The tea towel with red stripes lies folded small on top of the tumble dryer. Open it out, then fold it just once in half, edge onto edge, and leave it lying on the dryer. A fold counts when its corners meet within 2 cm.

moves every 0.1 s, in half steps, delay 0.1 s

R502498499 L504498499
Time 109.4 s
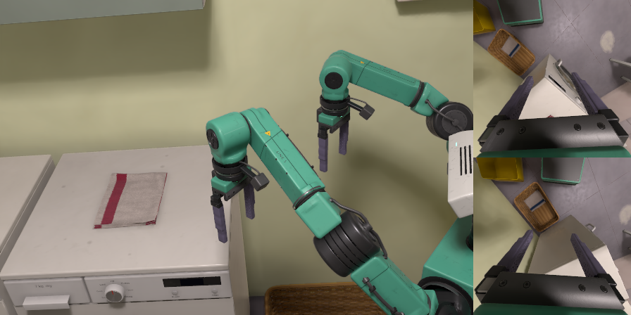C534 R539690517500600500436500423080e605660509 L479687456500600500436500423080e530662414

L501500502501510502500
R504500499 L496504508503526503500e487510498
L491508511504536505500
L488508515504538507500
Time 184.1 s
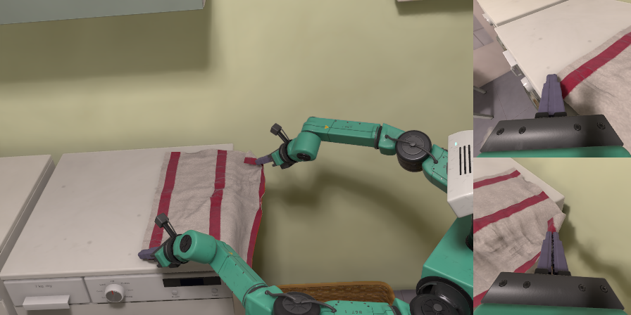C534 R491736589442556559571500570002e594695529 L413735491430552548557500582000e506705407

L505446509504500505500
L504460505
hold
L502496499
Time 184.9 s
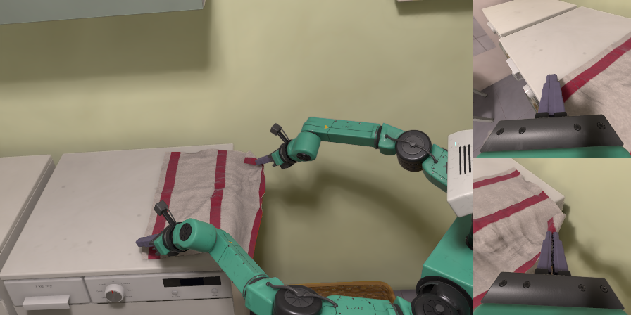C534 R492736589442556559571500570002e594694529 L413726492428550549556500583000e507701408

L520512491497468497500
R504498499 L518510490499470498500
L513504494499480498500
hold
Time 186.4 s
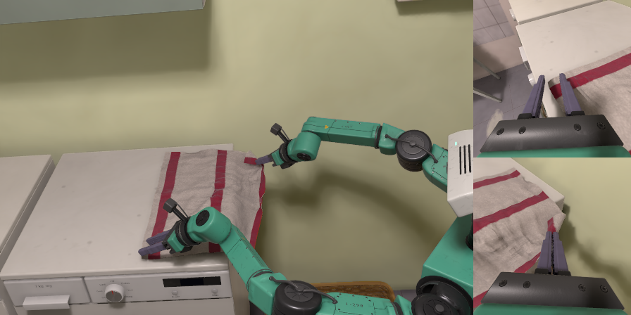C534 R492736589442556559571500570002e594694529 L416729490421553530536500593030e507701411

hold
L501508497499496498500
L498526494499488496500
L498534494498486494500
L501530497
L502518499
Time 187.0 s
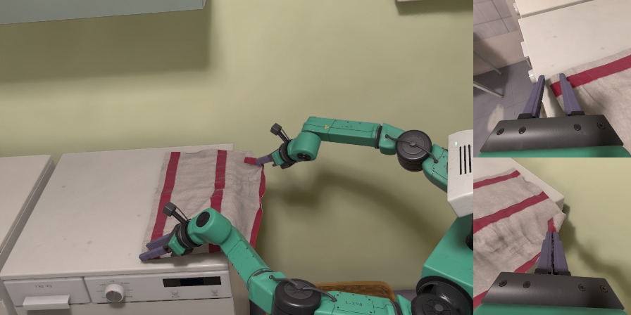C534 R492736589442556559571500570002e594694529 L415732490420555526531500595030e507702414

hold
hold
hold
hold
hold
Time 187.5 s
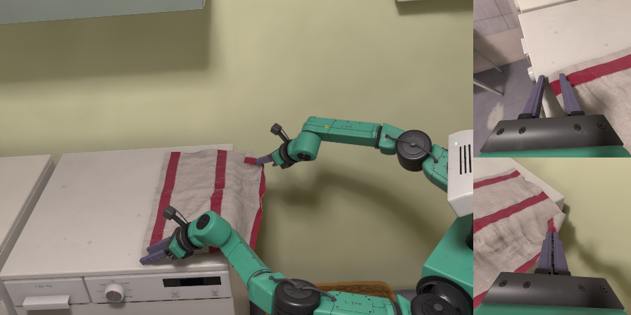C534 R492736589442556559571500570002e594694529 L415736489420556524529500596029e507703414

L504500499500500500470
hold
L501500497
hold
hold
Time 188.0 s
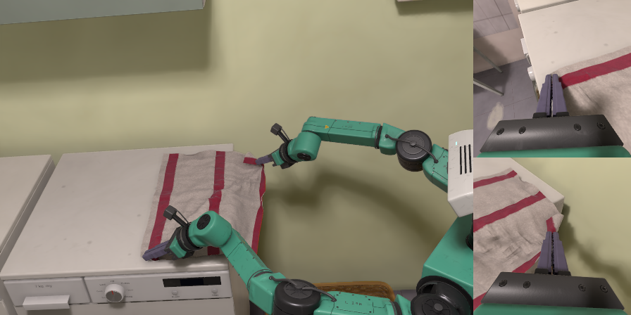C534 R492736589442556559571500570002e594694529 L415736490420556524529500596001e507703414

L501488502
L501472504
L503454508
L505448509
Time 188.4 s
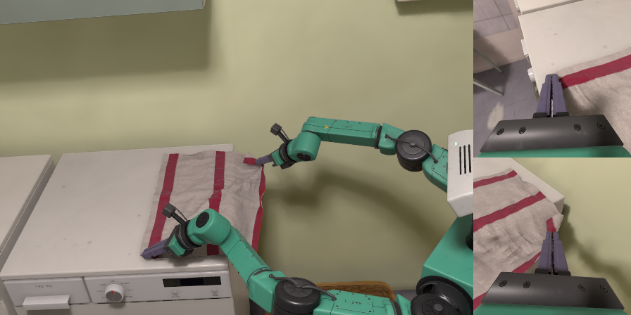C534 R491736589442556559571500570002e594694529 L415734490421556524529500596001e507703415

L504464507
L503486501
L501496497500500500500
hold
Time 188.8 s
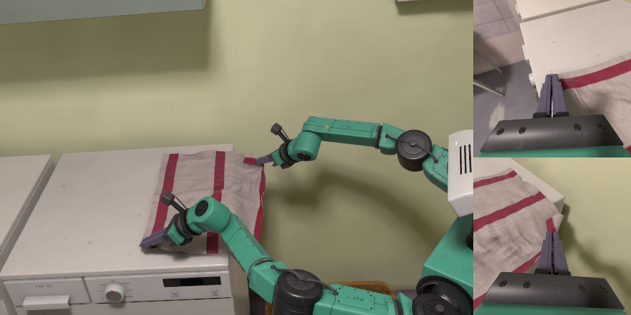C534 R492736589442556559571500570002e594694529 L415727492421556524529500596001e508700417

hold
hold
R493484492503492503500 L493468504504504511500
R482472485506486506500 L484438508508508523500
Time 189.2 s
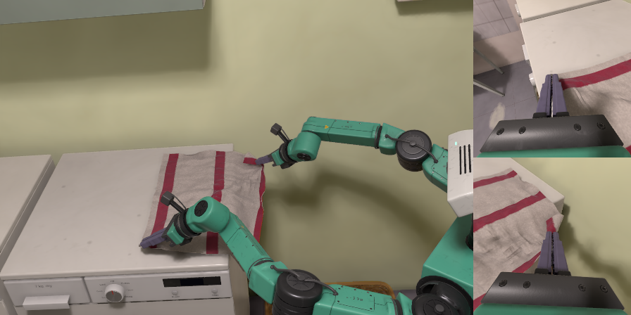C534 R491735589441556559571500571002e594694529 L415726492420555524529500596001e508700417

R477468481508484510500 L481424506510508528500e501490491
R476470479508484510500 L482424508510508530500
R475474477508482510500 L484424510509508527500
R473478475508482510500 L487424511508510523500
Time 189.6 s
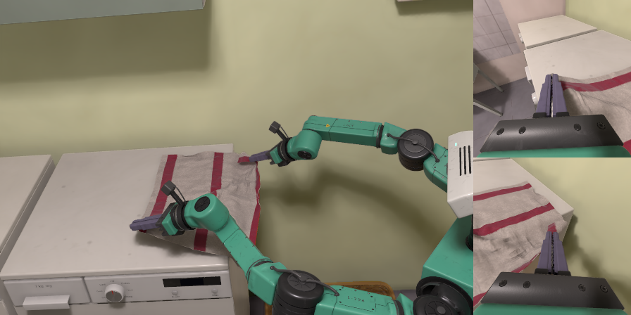C534 R486729585431549554562500579002e595694530 L411711494413537532535500594001e508698415

R472488474505486509500 L489424512508510518500
R471494470504490507500 L491424511508510516500
R471498470504490507500 L491426511508508516500
R473502471504490507500 L493430511507508515500
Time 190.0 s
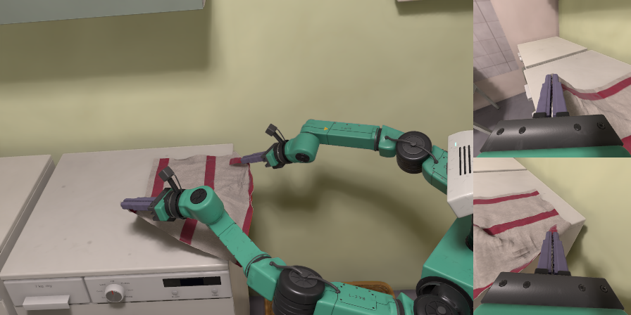C534 R479727580424543549554500584002e594696530 L408695496411523540541500591001e508697416

R473506471503490508500 L495440510504508513500
R476506472504492507500 L498450507504506511500
R476508472504492507500 L501470504
R478504474504492507500
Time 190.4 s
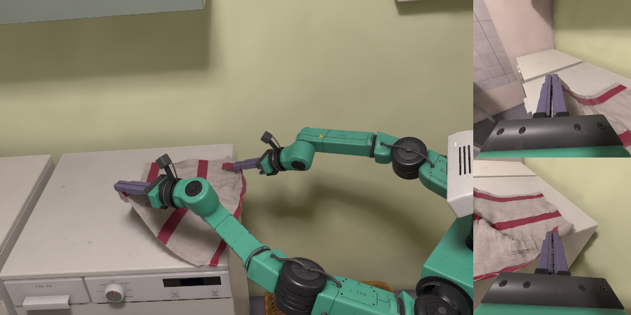C534 R473729574419538544548500588002e591699528 L406683499412514545545501589001e510695420

R488502483
hold
hold
hold
hold
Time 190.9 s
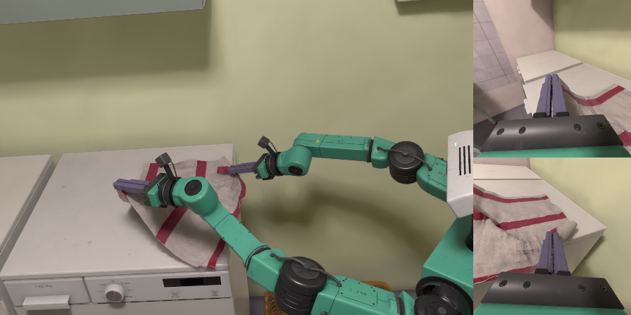C534 R470730572417535543546500589002e589701526 L406683498412514545545500589001e510695421

R505498496500500500532 L509502508500502500500
L516504516500504500500
L522504520500506500500
R506494498 L522504520500506500500
R515468493 L521504518502506499500
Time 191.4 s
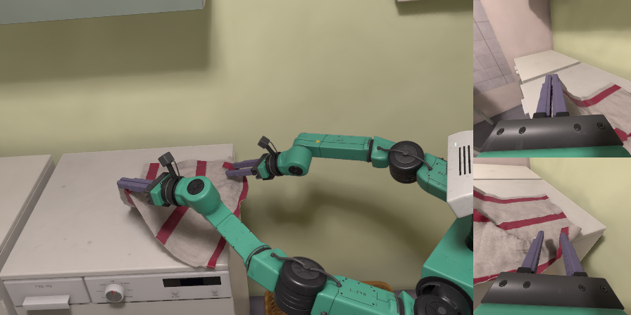C534 R470730572417535543546500589034e589701526 L408684501413514547548500588001e510695420

R523444482497498499500 L519504519
R526446447496494495500 L521504518500504500500
R523466412494488489500 L520504516500506500500
R519480394495486485500 L513502508
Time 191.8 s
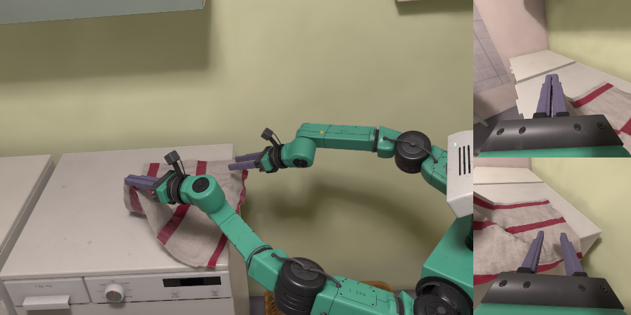C534 R473721567416537541544500590034e594693528 L412685506414514550550500586001e510695421

R515488387495486485500 L505500503
R515492387495486485500
R515492387493486485500
R506496386494486489500
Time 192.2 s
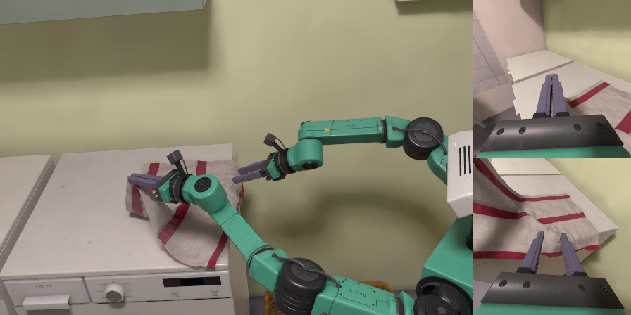C534 R476718544417547531535500594034e598683527 L413686507415514551552499586001e509696421

R496500387497486492500
R484506389499486496500
R477512394498488501500
R475514395499488503500
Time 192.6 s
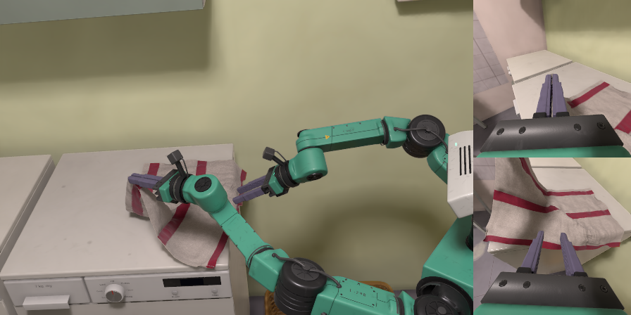C534 R475718521418552522526500597034e595679521 L413686507415514551552499586001e509696421

R475512395501488502500
R475510403501488502500
R478510410501488502500
R483510425499490503500
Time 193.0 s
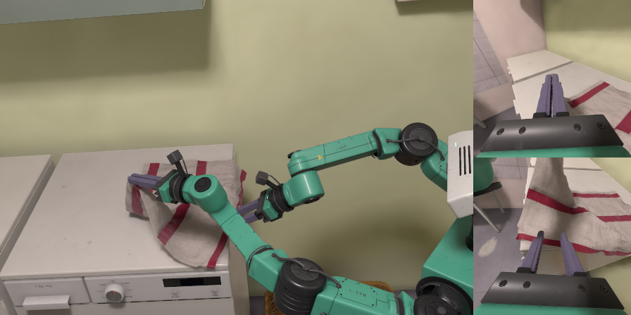C534 R469721499415551515517500599034e588679513 L413686507415514551552499586001e509696421

R488506441499492503500e478502467
R495502466e487500479
Re494504494
hold
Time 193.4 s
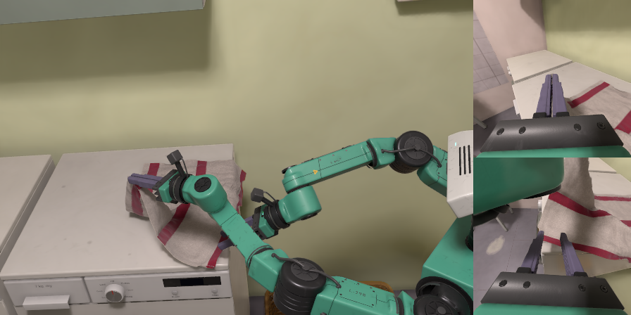C534 R465723486414550510512501599034e583679506 L413686507415514551552499586001e509696421

hold
hold
hold
hold
